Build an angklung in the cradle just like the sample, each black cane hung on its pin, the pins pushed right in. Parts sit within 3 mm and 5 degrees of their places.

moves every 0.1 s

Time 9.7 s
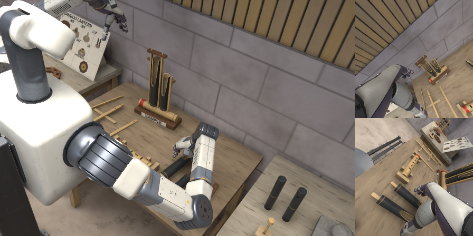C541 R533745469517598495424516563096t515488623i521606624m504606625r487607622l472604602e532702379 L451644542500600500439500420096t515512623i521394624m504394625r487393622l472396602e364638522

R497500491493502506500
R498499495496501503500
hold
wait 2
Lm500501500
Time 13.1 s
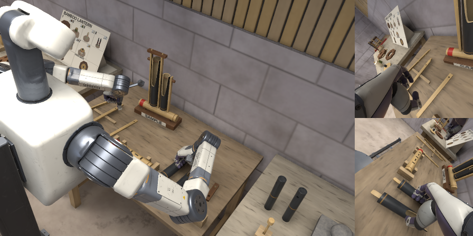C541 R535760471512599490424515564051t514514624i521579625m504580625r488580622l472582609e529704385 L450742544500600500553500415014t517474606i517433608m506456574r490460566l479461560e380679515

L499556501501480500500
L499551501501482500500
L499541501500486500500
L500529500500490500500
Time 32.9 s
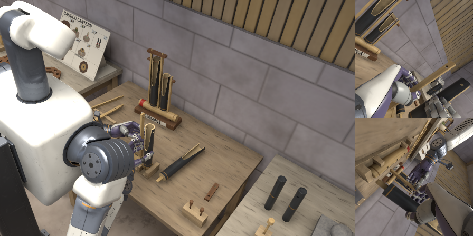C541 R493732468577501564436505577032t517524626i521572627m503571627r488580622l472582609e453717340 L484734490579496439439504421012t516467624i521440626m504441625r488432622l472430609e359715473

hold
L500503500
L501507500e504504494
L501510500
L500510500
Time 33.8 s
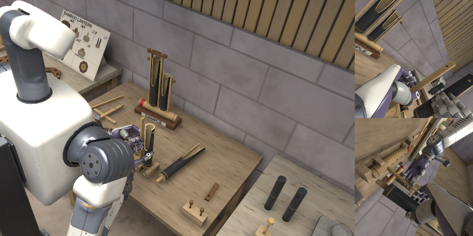C541 R493732468577501564436505577032t517524626i521572627m503571627r488580622l472582609e453717340 L485740490580496439440504420012t516467624i521440626m504441625r488432622l472430609e362717469

L500514500500498501500
L500514499500498501500
L500510500
L500505500500499500500
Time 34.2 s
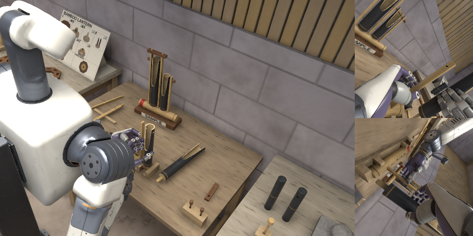C541 R493732468577501564436505577032t517524626i521572627m503571627r488580622l472582609e453717340 L485745490581497441441504419012t516467624i521440626m504441625r488432622l472430609e363719467

hold
L500501500
hold
Lt499499500i500500499m500500501
Lt499500500i500501500m500500501
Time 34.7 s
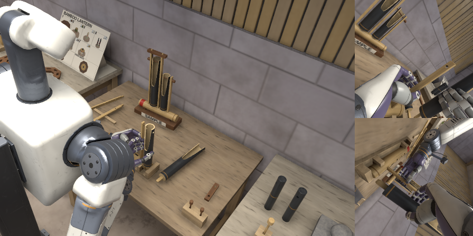C541 R493732468577501564436505577032t517524626i521572627m503571627r488580622l472582609e453717340 L485745490581497442442504419013t516468624i521439626m504440625r488432622l472430609e364719466

Lt500501500i500499500m500499500r500499500l500499500
Lt500503500i500497500m500497499r500496500l500496500
Lt500504500i500495500m500495499r500494500l500494500
Lt500507500i500492500m500493500r500496500l500496500
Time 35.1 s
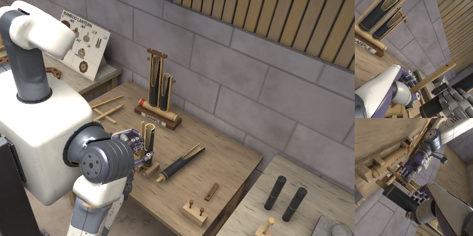C541 R493732468577501564436505577032t517524626i521572627m503571627r488580622l472582609e453717340 L485746490581497442442504419018t516470624i521437626m504437625r488428622l472426609e364719466

Lt500504500i500494500r500501500l500501500
Li500497500r500504500l500504500
Lt499500500
hold
hold
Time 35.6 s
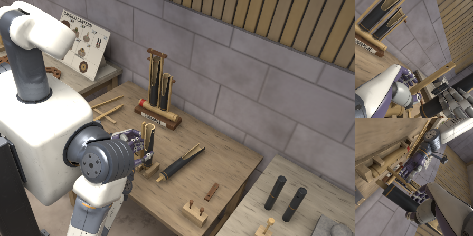C541 R493732468577501564436505577032t517524626i521572627m503571627r488580622l472582609e453717340 L485745490581497442442504419028t515474624i521431626m504432625r488431622l472429609e364719466

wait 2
L499500500
L497500502
L492500505
L487500509
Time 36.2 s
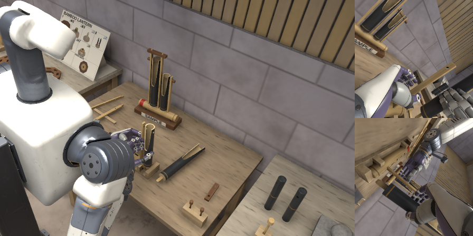C541 R493732468577501564436505577032t517524626i521572627m503571627r488580622l472582609e453717340 L483746491581497442442504419028t515474624i521431626m504432625r488431622l472429609e363719467

L478501514
L472501518
L469502520
L470501520
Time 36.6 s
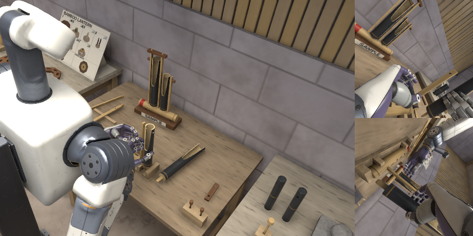C541 R493732468577501564436505577032t517524626i521572627m503571627r488580622l472582609e453717340 L473746499581497442442504419028t515474624i521431626m504432625r488431622l472429609e357716470

L475501517
L482501512
L491500506
hold
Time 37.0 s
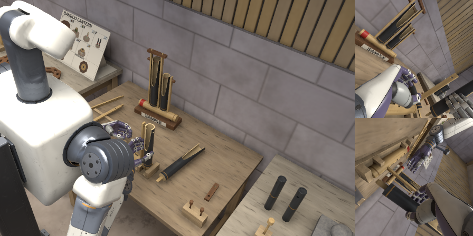C541 R493732468577501564436505577032t517524626i521572627m503571627r488580622l472582609e453717340 L466746503581497442442504419028t515474624i521431626m504432625r488431622l472429609e353713472

L500500500
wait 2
L500499500
R500499500e505505498 Le498505497
Re509511497 Le495508498
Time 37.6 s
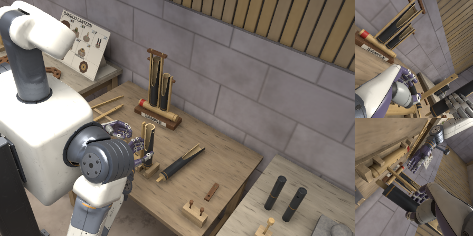C541 R493732468577501564436505577032t517524626i521572627m503571627r488580622l472582609e453718340 L466746503581497442442504419028t515474624i521431626m504432625r488431622l472429609e353714472

Re512516496 Le492511500
Re514519496 Le490512503
Re514521497 Le490513504
Re514521498 Le491513504
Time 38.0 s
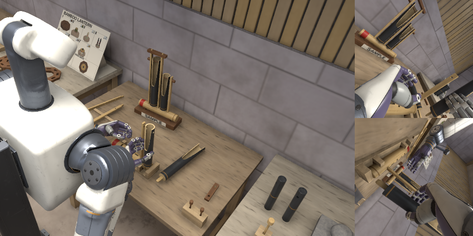C541 R493732468577501564436505577032t517524626i521572627m503571627r488580622l472582609e458725338 L466746503581497442442504419028t515474624i521431626m504432625r488431622l472429609e350719472

R500500500e512518499 Le492511504
Re509514499 L500500500e494509502
Le497505501
hold
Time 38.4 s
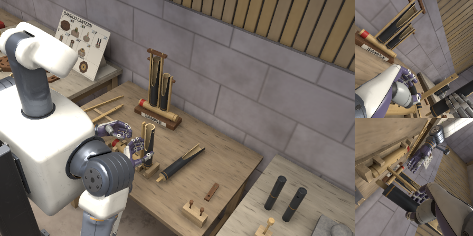C541 R493732468577501564436505577032t517524626i521572627m503571627r488580622l472582609e462731338 L466746503581497442442504419028t515474624i521431626m504432625r488431622l472429609e347722474

hold
hold
hold
R491500504500500499500 L494501508499497505500t500497499i500503499m500501500r500503500l500503500
R480499508499499498500 L488503517499494510500t501491498i499506498m500502499
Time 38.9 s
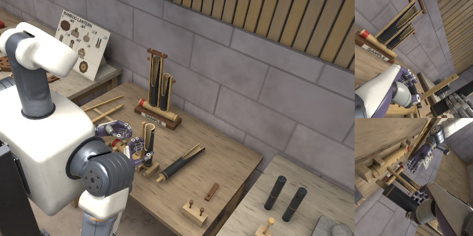C541 R492732468577501564436506577032t517524626i521572627m503571627r488580622l472582609e461731338 L466746504582498443443502418027t515474624i521432626m504432625r488431622l472429609e346721474

R467499513499499498500 L482504525498491514500t500496499i500503499m500501500
R459498517498500497500 L480504527498490516500t501490498i500505499m500502499
R455498521498500497500 L479504528498489518500t501486496i500507499m501504499
R458499524498499497500e470500523 L479504529498489518500t501486495i499508498
